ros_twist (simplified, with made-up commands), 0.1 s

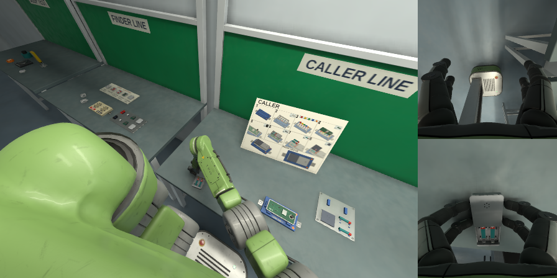R 380 254 6, 0 0 -100, 18 -98 0, 55, tips 18 -36 135, 18 36 136, -18 36 136, -18 -36 136. L 61 597 96, 0 0 -100, 99 -11 0, 126, tips 18 74 147, 18 -74 147, -18 -74 147, -18 74 147. Base. Camera 96 43 746, 53 32 -78, 52 -85 0

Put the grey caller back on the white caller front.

right_twist: {linear: {x: 0.000, y: 0.000, z: 0.000}, angular: {x: 0.00, y: 0.00, z: 0.00}}
right_gripper: {position: 0.049}
right_thumb: {thumb_x: 0.000, thumb_y: 0.025, thumb_z: -0.025}
right_index: {index_x: 0.000, index_y: -0.026, index_z: -0.025}
right_middle: {middle_x: 0.000, middle_y: -0.025, middle_z: -0.025}
right_ring: {ring_x: 0.000, ring_y: 0.025, ring_z: -0.025}
left_twist: {linear: {x: 0.000, y: 0.000, z: 0.000}, angular: {x: 0.00, y: 0.00, z: 0.00}}
left_gripper: {position: 0.126}
left_thumb: {thumb_x: 0.000, thumb_y: 0.000, thumb_z: 0.000}
left_index: {index_x: 0.000, index_y: 0.000, index_z: 0.000}
left_middle: {middle_x: 0.000, middle_y: 0.000, middle_z: 0.000}
left_ring: {ring_x: 0.000, ring_y: 0.000, ring_z: 0.000}
cmd_vel: {linear: {x: 0.000, y: 0.000}, angular: {z: 0.00}}
